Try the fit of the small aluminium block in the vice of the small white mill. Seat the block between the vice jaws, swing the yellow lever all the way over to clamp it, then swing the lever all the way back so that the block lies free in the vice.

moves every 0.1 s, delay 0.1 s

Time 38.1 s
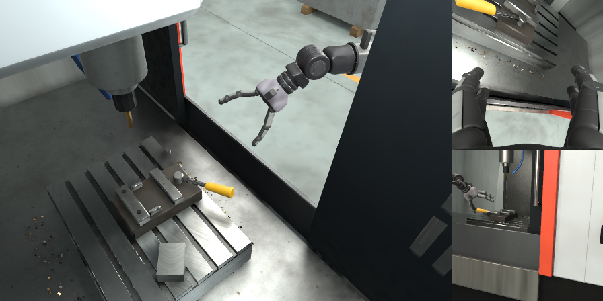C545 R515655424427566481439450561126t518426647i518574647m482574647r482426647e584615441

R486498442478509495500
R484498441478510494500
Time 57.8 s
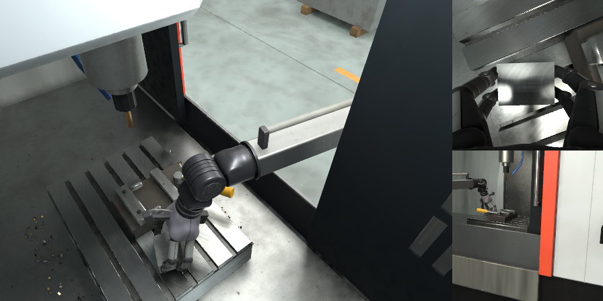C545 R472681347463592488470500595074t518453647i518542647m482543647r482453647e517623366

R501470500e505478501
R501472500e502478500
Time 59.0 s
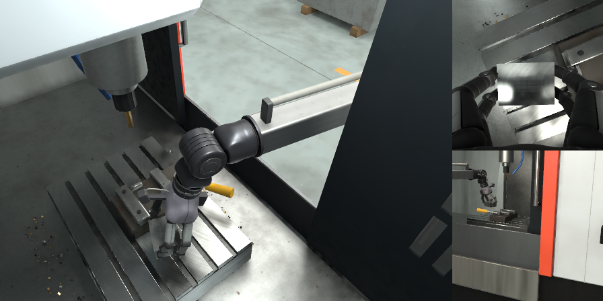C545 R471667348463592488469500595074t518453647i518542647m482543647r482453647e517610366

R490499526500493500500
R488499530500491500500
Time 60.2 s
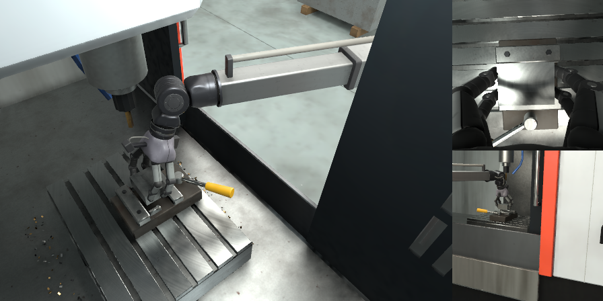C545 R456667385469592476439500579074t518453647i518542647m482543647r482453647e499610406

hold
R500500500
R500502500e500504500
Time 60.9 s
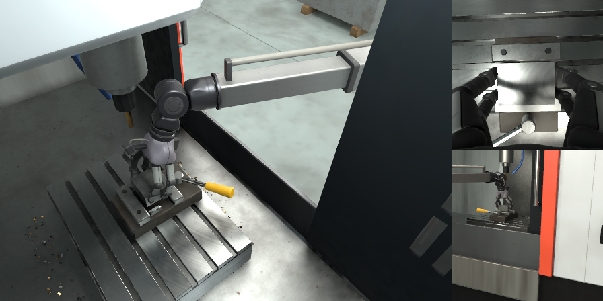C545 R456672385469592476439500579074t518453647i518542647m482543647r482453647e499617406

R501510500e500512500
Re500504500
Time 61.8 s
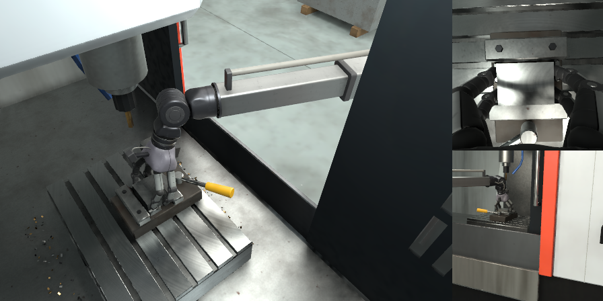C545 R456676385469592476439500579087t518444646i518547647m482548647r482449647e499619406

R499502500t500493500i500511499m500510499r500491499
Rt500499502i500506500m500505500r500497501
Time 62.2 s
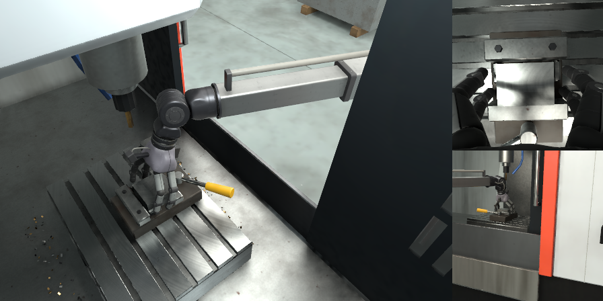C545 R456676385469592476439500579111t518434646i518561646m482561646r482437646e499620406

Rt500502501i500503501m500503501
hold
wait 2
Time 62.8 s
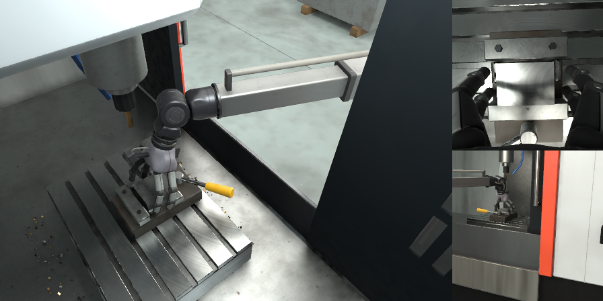C545 R456676385467591475439500579112t518436647i518564647m482564647r482436646e500620407

R502488502492499510500t500512499i500489500m500489500r500513500
R502483502491499513500i500489500m500489500r500511500
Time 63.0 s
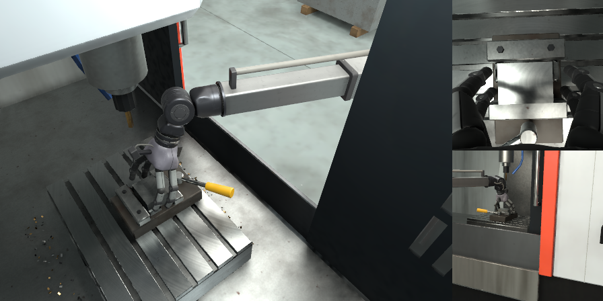C545 R456673385461587470438500579099t518444647i518558647m482558647r482443647e504620410

R503480502490500513500t500506500i500489500m500489500r500511500
R505479501489501513500t500503500i500489500m500489500r500512500
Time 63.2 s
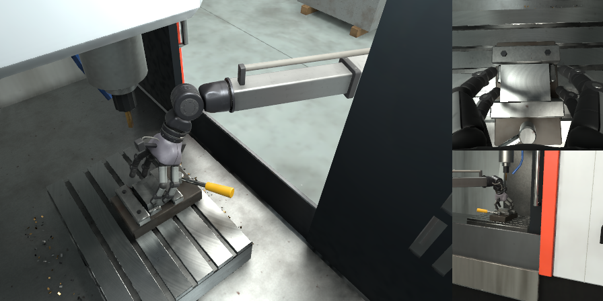C545 R457669385453580463438500579088t518448647i518552647m482552647r482449647e510620414

R514481501491505512500t500504500i500489500m500489500r500511500
R525485500494510509500t500506500i500489500m500488500r500511500
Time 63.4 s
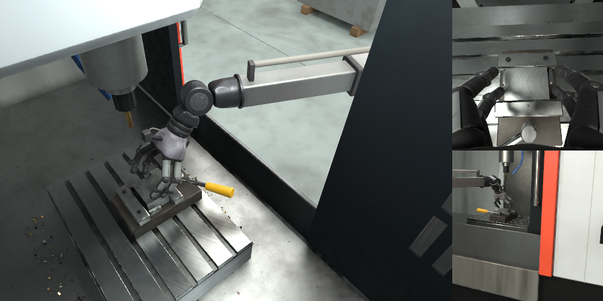C545 R458666385447575460439500580081t518450647i518547647m482547647r482455647e512620416

R534491497497514505500t500508500i500495500m500495500r500505500
R539496496499517502500t500509500i500495500m500495500r500505500
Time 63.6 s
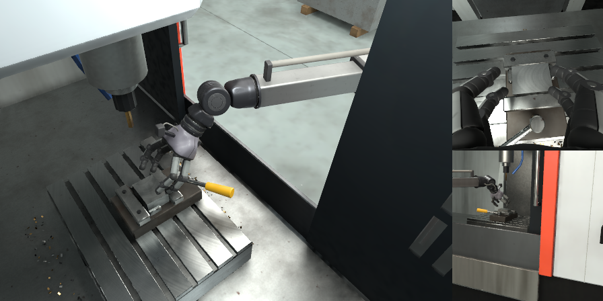C545 R466663385438570463449500586069t518455647i518540647m482539647r482462647e528620414

R541499496500518500500t500508500i500496500m500497500
R542499496500518500500t500501500i500494499m500494499r500506499
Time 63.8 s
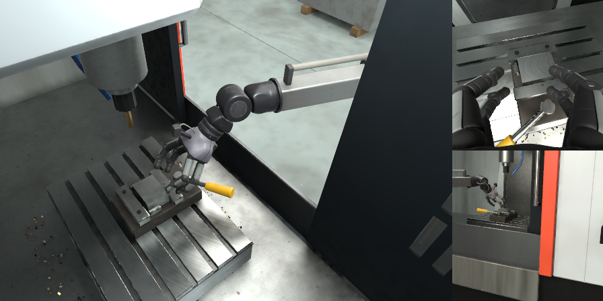C545 R475662384434569472461500592062t518460647i518538647m482538647r482463647e539620409

R542500497500518500500t500509499i500481497m500481497r500518497
R541500496500518500500t500501500i500499500m500499500r500501500
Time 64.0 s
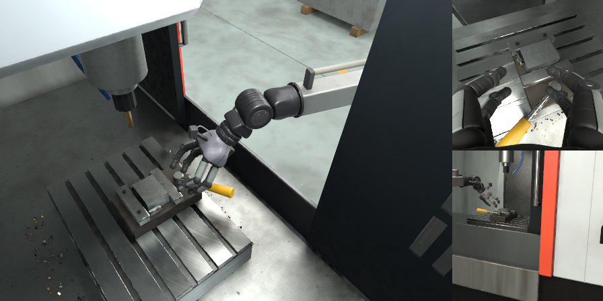C545 R484662384430569481474500596056t518461647i518533646m482533646r482468646e550619404

R540500496500518501500t500511498i500489498m500490498r500509498
R538500497500517501500t500499500i500509501m500509501r500490501
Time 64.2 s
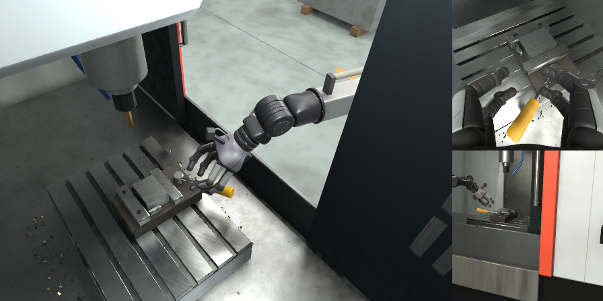C545 R492662384428569490487500599048t518465646i518530646m482529646r482471646e559620399

R532500497500514500500r500493501
R523499498500510500500
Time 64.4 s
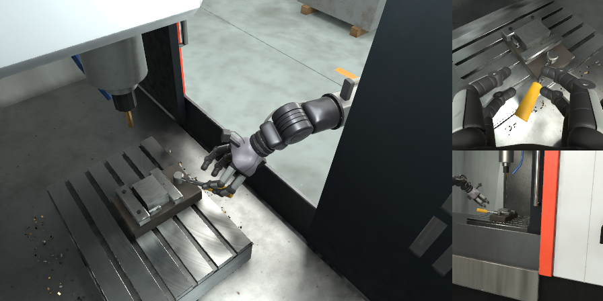C545 R500662383427568498498500600050t518466646i518532646m482532646r482468646e567620395

R511500499500505500500
Ri500501500
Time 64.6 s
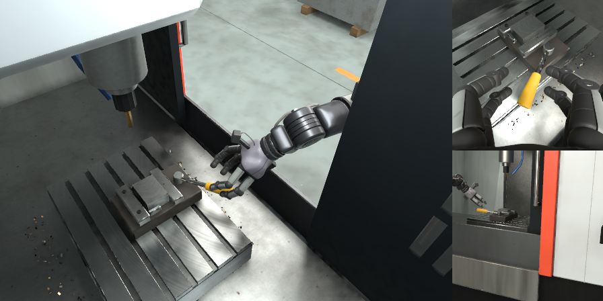C545 R503662383427568501502500600055t518464646i518536646m482535646r482465647e570620393

R500500500
hold
R500501500500500499500t500502500i500497500m500497500r500503500
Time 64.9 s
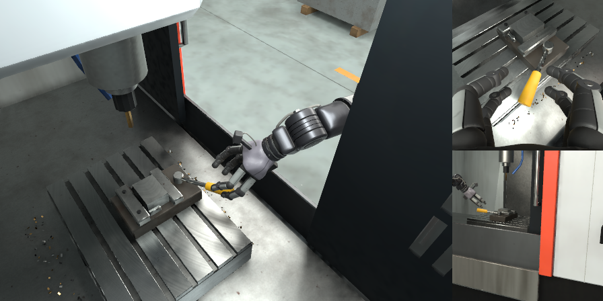C545 R503662383427568501502500600056t518464646i518536646m482536646r482465647e570620393

R499504500500500497500t500508500i500492500m500492500r500509500
R498507500500500495500t500512500i500488500m500488500r500512500
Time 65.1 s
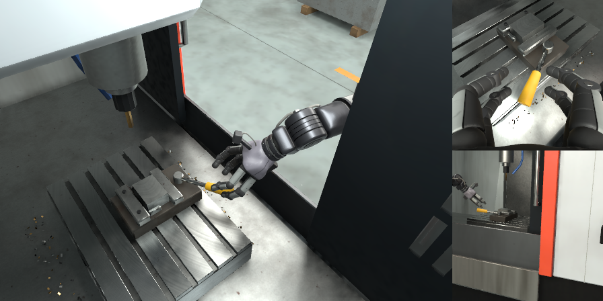C545 R503662383428569501502500600054t518465646i518535646m482535646r482466647e570620393

R498508500500500494500t500512500i500488500m500488500r500512500
R498508500500500494500t500511500i500488500m500488500r500512500
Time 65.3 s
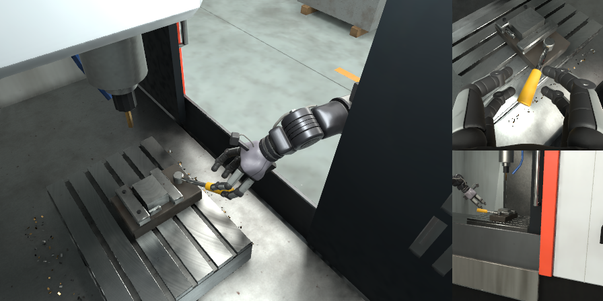C545 R502664383431572502502500600035t518475646i518526646m482526646r482475647e567620393

R497508501500500494500t500504500i500495500m500495500r500506500
R497507501500500494500t500504500i500495500m500495500r500505499
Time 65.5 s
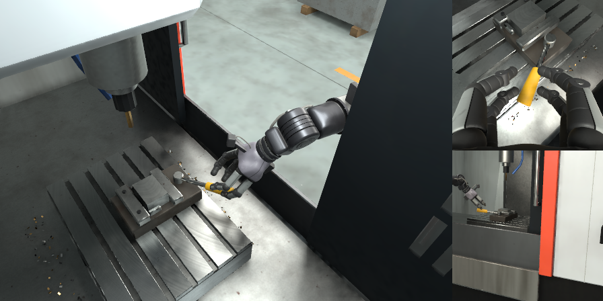C545 R502666383434575502502500600024t518480646i518520647m482520646r482481647e565620393

R498507500499500494500t500503499i500496499m500496499r500505498
R498507501500500494500t500511497i500484495m500485495r500516494
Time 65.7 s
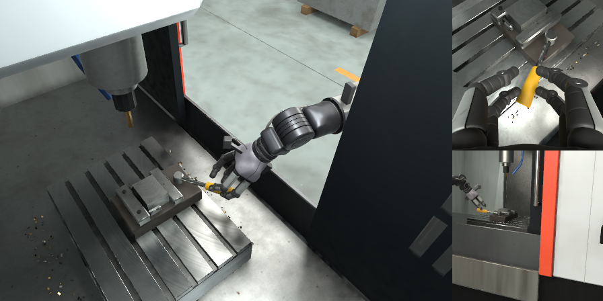C545 R501667383437578501502500600023t518481646i518520646m482519646r482481647e563620393

R497508501500500494500t500518492i500474488m500474488r500528487
R498508503500500494500t500520491i500472485m500469484r500533483
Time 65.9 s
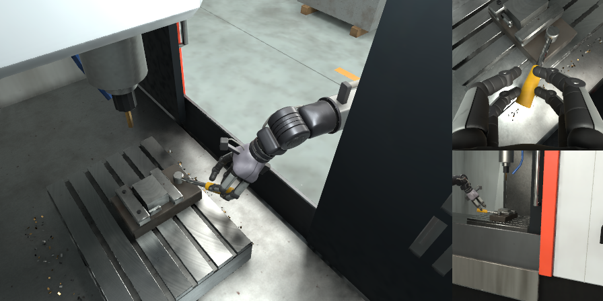C545 R501669383441581501502500600001t518490643i518507642m482518645r482482646e560619393

R502506510500496496500t500510495i500486492m500474488r500529486
R505505520500491498500t500491505i500514506m500500502r500502501
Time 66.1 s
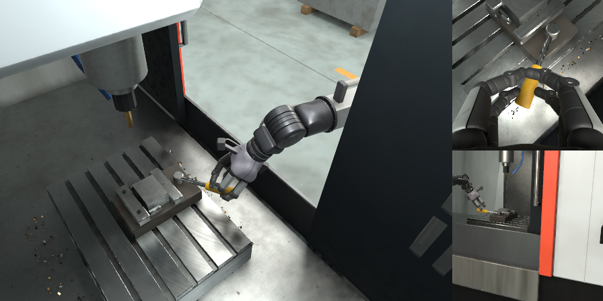C545 R501669384443582501502500600000t518493642i518503640m482517645r482481646e558619393

R506504531500487499500t500490505m500500503r500503501
R505503540501484500500
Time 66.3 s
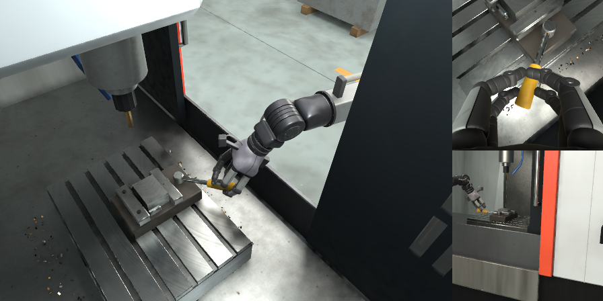C545 R503671390445583495492501600008t518487645i518511644m482516646r482475648e560620403

R502498545501482501500r500510498
R497498546500482501500r500515497
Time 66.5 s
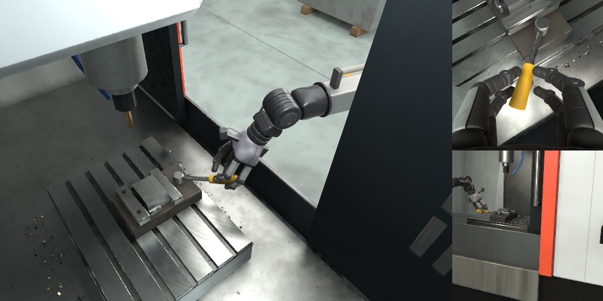C545 R503671399445583488479500598017t518483647i518516646m482517647r482471650e561620414

R489499545500482501500m500500499r500519496
R483499543501482501500r500521494
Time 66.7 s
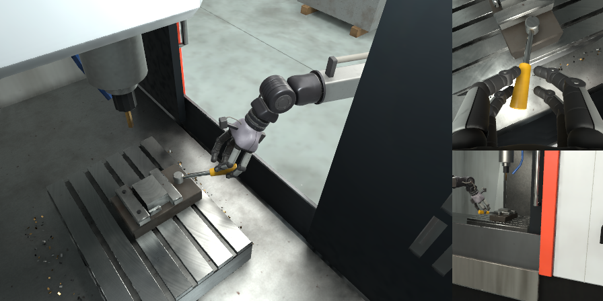C545 R502671407447583480466501594018t518483647i518517646m482517647r482471650e558620426

R478499541501483501500r500523493
R472500538500482501500r500523493
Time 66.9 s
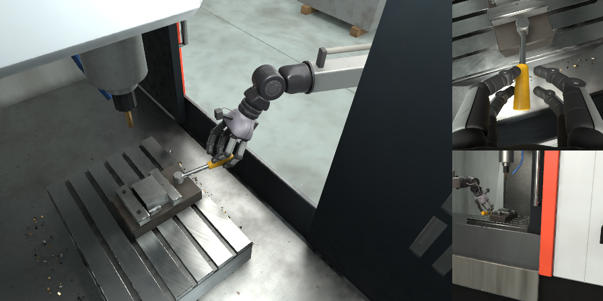C545 R499670414449583476457500590018t518483647i518517646m482517647r482473649e556620431

R466500533500482500500r500523492
R463500528500483500500r500521492
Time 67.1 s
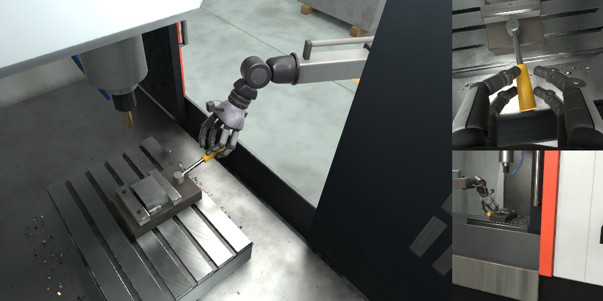C545 R492671422455583467443501582018t518483647i518517646m482518647r482479648e544620445

R461499522500483501500r500521492
R462500516500484501500r500520492
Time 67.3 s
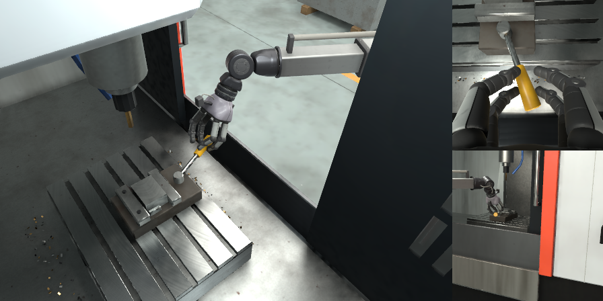C545 R486671425458583463435501576018t518483647i518517646m482520647r482480647e539620449

R468500511500487501500m500496499r500520492
R475500507500491501500m500493498r500520492
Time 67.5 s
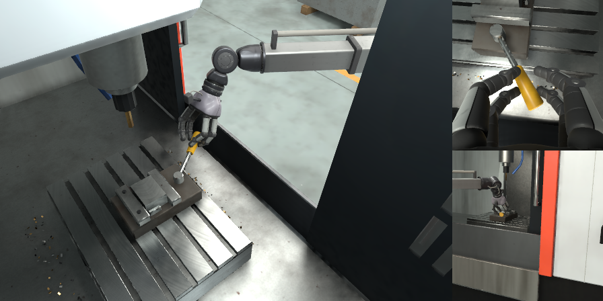C545 R478670428464583457425501566018t518483647i518517646m482523648r482481647e525620456

R480500504500494501500
R483500503501495501500m500490497
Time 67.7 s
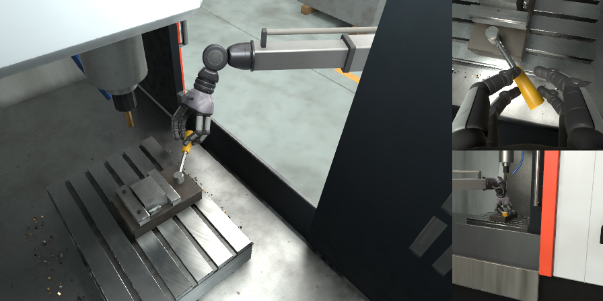C545 R475670429466583455422501562018t518483647i518517646m482523648r482481646e520620458

R488500502m500489497
R490500501500500502500m500489496r500523492
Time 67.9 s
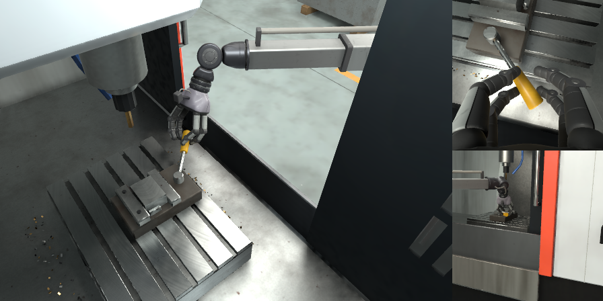C545 R474670429468583455420501560018t518483647i518517646m482520648r482478647e518620458

Rm500490497
Rm500490497r500526492
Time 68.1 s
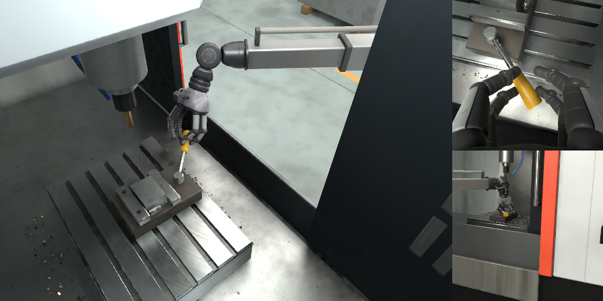C545 R474670429468583455420501560018t518483647i518517646m482520647r482478647e518620458

R494501500m500489496r500527491
R502501499500505502500r500528490
R513500497501510502500r500528491
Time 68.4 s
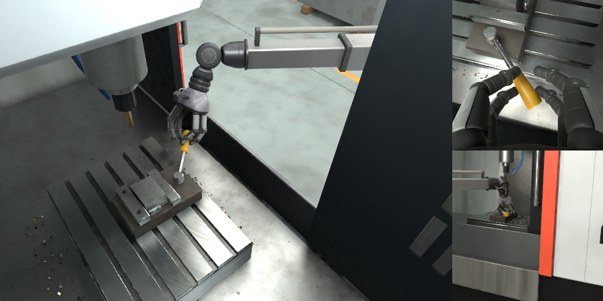C545 R474670429467583455420501560018t518483647i518517646m482520648r482479647e520620458

R527500493501515501500m500485495r500526490
R538500490500518500500m500480494
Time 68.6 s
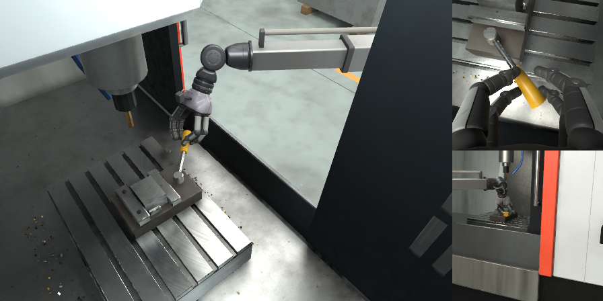C545 R476671428464583457424500565018t518483647i518517646m482526649r482485646e523620456

R542499483500520500500m500475492r500518492
R541500476500520500500m500472491r500515493
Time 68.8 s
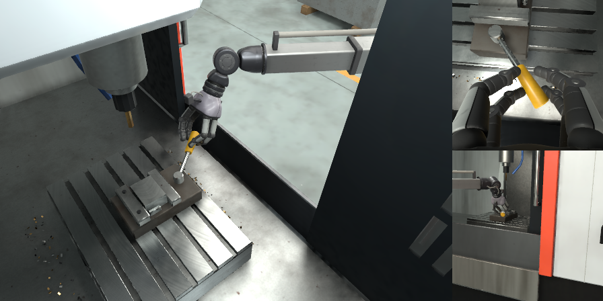C545 R485671426457583463435500576018t518483647i518517646m482530649r482491644e539620449

R537500470500519500500m500470490r500512495
R532499465500519500500m500468489r500509497
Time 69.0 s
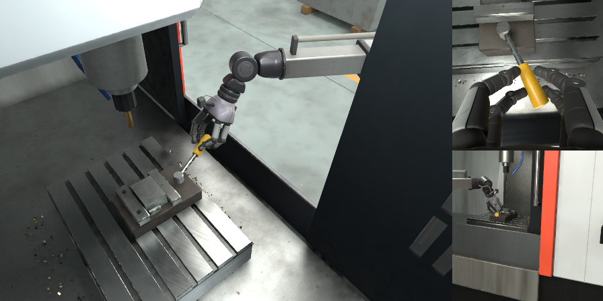C545 R493671421453583470447500585018t518483647i518517646m482530649r482493643e549620441

R526499460500519500500m500466487r500507497
R521499456500519500500m500464486r500505498
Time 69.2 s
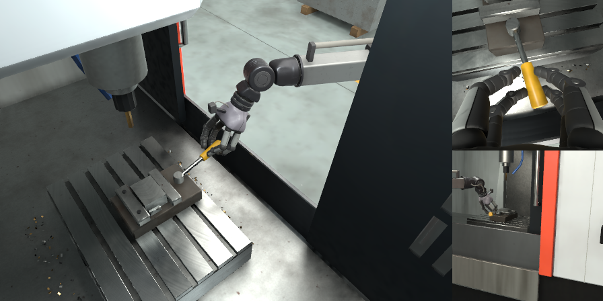C545 R497671416450583475455500590018t518483647i518517646m482529649r482494643e553620436

R513499453500518500500m500463485r500503498
R506499453500518500500m500463485r500503499
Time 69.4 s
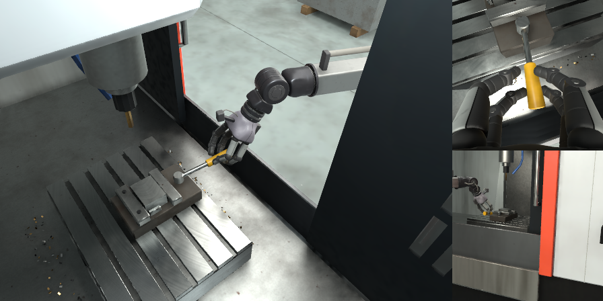C545 R503671406446583484471500596018t518483647i518517646m482526648r482490645e560620420

R500499453500518501500m500464484r500504499
R495499456500516501500m500465483r500506498
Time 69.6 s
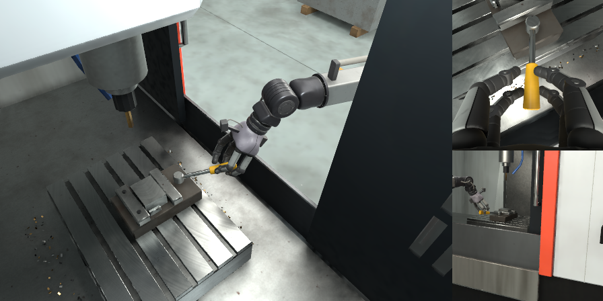C545 R504671397445583492485500599018t518483647i518517646m482521648r482485646e561620407

R492499465499512501500r500508497
R491499474499509501500
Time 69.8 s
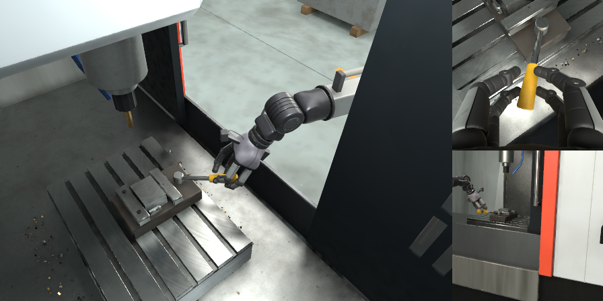C545 R503671389444583498496499600018t518483647i518517646m482517646r482480648e560620398

R492499480500507500500m500471485r500513495
R493499483500505500500m500472486r500515494
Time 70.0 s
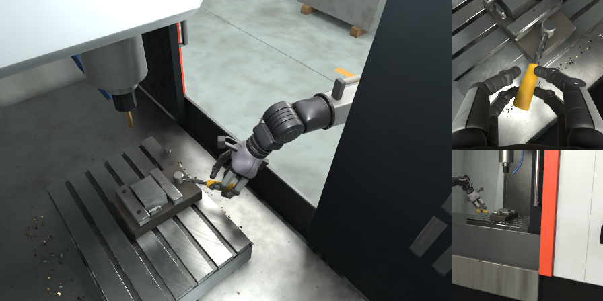C545 R501671385444583501502500600018t518483647i518517646m482515645r482477649e558620393

R496499488499503501500m500473487r500517494
Rr500516494
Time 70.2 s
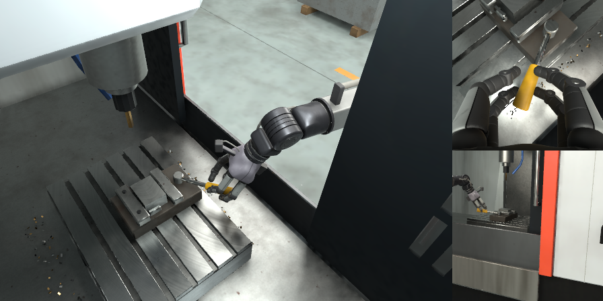C545 R500671384444583504506499600018t518483647i518517646m482517645r482479648e557620391

Rr500516494
Rm500470487
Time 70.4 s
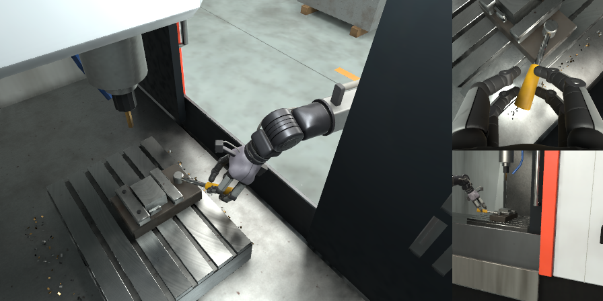C545 R500671384444583505506499600018t518483647i518517646m482518646r482480648e557620391

Rt500498500i500503501m500502501r500500499
Rt500492500i500508501m500508501r500494499
Rt500487499i500514500m500515500r500486498
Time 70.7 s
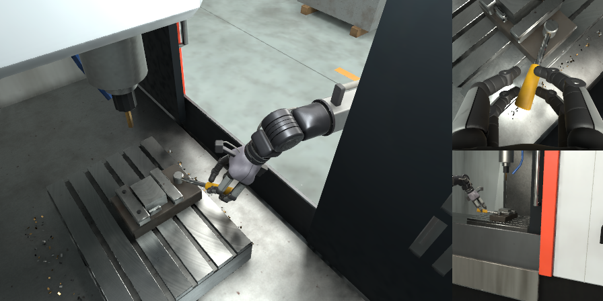C545 R500670383444583504506499600021t518482647i518518647m482522647r482481647e557620390

Rt500483500i500517500m500518499r500481500
Rt500482500i500519500m500522498r500481500
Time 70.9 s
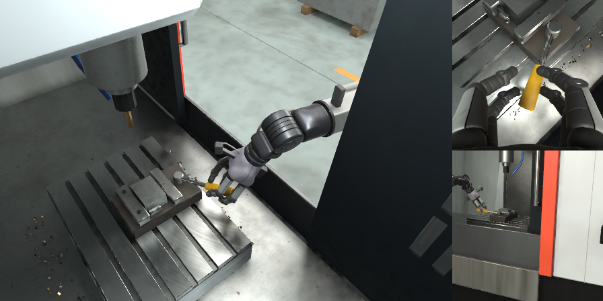C545 R500671382444583504506500600032t518476647i518523647m482529647r482476647e557620390

Rt500482500i500519500m500519499r500482500
R500500500t500482500i500519500m500515500r500482500
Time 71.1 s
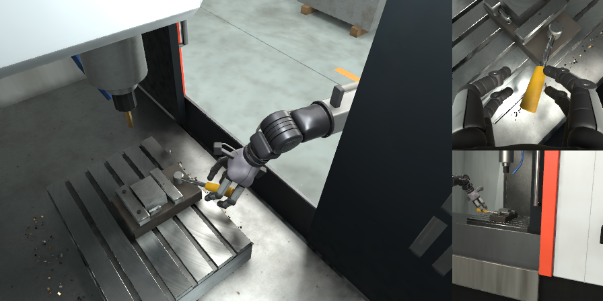C545 R500670382444582503506500600059t518462647i518537647m482543646r482462647e557620390

Rt500482500i500519500m500513501r500482500
Rt500480500i500519500m500514501r500481500
